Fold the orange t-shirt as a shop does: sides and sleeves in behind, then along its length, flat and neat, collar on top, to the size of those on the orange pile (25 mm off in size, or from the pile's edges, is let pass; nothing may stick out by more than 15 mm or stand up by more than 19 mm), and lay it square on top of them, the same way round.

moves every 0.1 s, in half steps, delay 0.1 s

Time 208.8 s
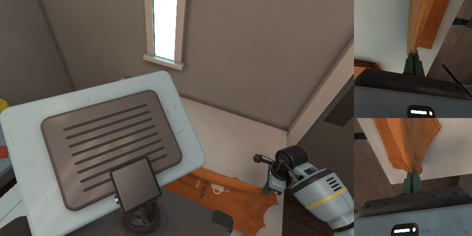C545 R591685331497600492540508591004e617638263 L453684389496600492461491408003e383631369

R482458460497500501500 L482460462
R482460460496500502500 L482460462496500502500
R482456460496500502500 L483456461496500502500
R483452461 L482452462
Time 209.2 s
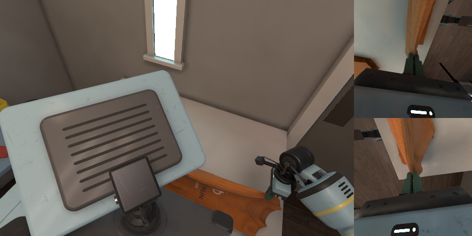C545 R587676322496599490540511591004e619635258 L450675381495599490461489409003e379627366

R483450461496500500500e503476483 L482450462497500501500
R482450462495500502500 L484452463495500502500
R482456462 L483454465
R484464463 L485462466
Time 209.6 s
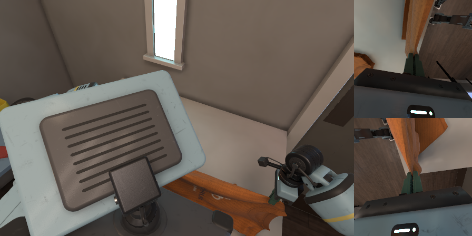C545 R584665314495599488540513591004e619630254 L446664372495599488461487409003e375623364

R486474464497500501500 L485472466497500501500
R485484466496500502500 L485484466496500502500
R486494469 L486492469e487492490
R487498470497500501500 L487498470497500501500e485494489
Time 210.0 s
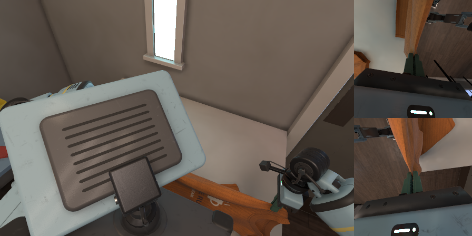C545 R580660306494599487540514591004e620628249 L443659365494599486461485409003e372621361

R486500469 L487500470497500501500e485498489
R487502470497500501500 L486502472
R490502473 L487502474
R490502478 L490502478497500501500
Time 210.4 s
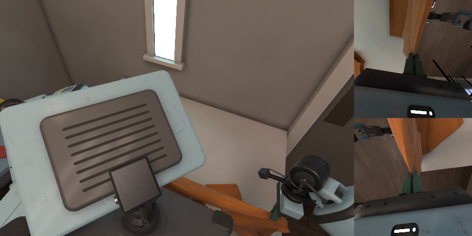C545 R578660299494599485539516590004e620628245 L440659359494599486461484409003e369621359

R492502482 L492502482
R497502489
hold
R500500500 L500500500
